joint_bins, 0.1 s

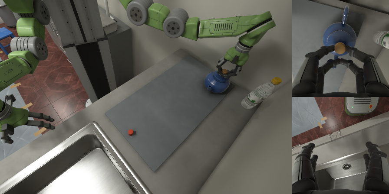R joints 18 -30 83 60 119 149 11, 430 -309 85, 0 0 -100, 0 100 0, 126, tips 18 -74 147, 18 74 147, -18 74 147, -18 -74 147. L joints 43 42 30 37 125 140 -68, 504 600 143, 0 1 -100, 87 49 1, 21, tips 19 17 146, 18 -19 146, -18 -5 140, -18 5 140. Torso joints 793. Base. Camera 790 4 652, -49 27 -83, 40 91 5

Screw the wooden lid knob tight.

128 128 128 128 128 128 128 255 128 128 128 128 128 128 128 128 128 128 128 128 128 122 139 123 129 126 87 12 128 128 128 128 128 128 128 128 128 128 128 128 128 128 128 128
